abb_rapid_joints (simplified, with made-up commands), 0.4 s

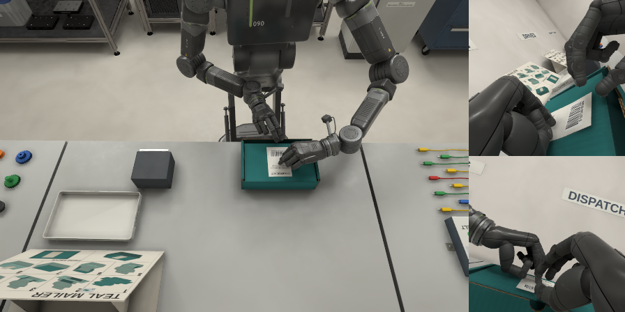R joints -12 15 -48 114 86 39 -72, 358 6 954, 81 34 -48, 54 -13 83, 10, tips 15 34 124, 24 59 125, 6 59 125, -10 41 66, -22 39 59. L joints 39 36 -59 86 130 -39 -86, 444 10 934, 11 -65 -75, -13 74 -66, 0, tips 21 -45 81, 17 -49 125, 6 -43 75, -10 -40 66, -22 -39 60. Torso joints 386. Base. Camera 887 -168 1740, -51 2 -86, 7 100 -2
T_ROB_R: MoveAbsJ [-12.3,15.0,-48.3,113.9,85.8,38.8,-72.1], v10, fine, tool0;
T_ROB_R: g_MoveTo 10.5;
T_ROB_R: Set_thumb [15.1,33.8,124.2];
T_ROB_R: Set_index [23.8,59.2,125.2];
T_ROB_R: Set_middle [6.3,59.4,125.0];
T_ROB_R: Set_ring [-9.6,40.6,65.5];
T_ROB_R: Set_little [-21.6,39.4,59.2];
T_ROB_L: MoveAbsJ [38.8,35.8,-59.4,86.0,130.1,-38.6,-85.7], v10, fine, tool0;
T_ROB_L: g_MoveTo 0.0;
T_ROB_L: Set_thumb [20.7,-44.6,80.6];
T_ROB_L: Set_index [16.9,-49.0,124.7];
T_ROB_L: Set_middle [6.0,-43.5,74.7];
T_ROB_L: Set_ring [-10.1,-39.9,66.0];
T_ROB_L: Set_little [-22.1,-38.9,59.5];
Set_torso [386.3];
Set_base [0.0,0.0,0.0];

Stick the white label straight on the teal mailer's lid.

T_ROB_R: MoveAbsJ [-11.8,14.7,-48.1,113.5,86.1,38.6,-72.1], v10, fine, tool0;
T_ROB_R: g_MoveTo 11.0;
T_ROB_R: Set_thumb [15.3,33.8,124.2];
T_ROB_R: Set_index [23.8,59.3,125.1];
T_ROB_R: Set_middle [6.3,59.5,124.9];
T_ROB_R: Set_ring [-9.6,40.6,65.6];
T_ROB_R: Set_little [-21.4,39.4,58.9];
T_ROB_L: MoveAbsJ [38.5,35.1,-59.9,84.4,129.5,-38.6,-86.3], v30, fine, tool0;
T_ROB_L: Set_index [18.9,-38.7,120.8];
T_ROB_L: Set_middle [5.9,-43.0,74.8];
T_ROB_L: Set_ring [-10.2,-39.7,66.4];
T_ROB_L: Set_little [-22.1,-38.7,60.1];
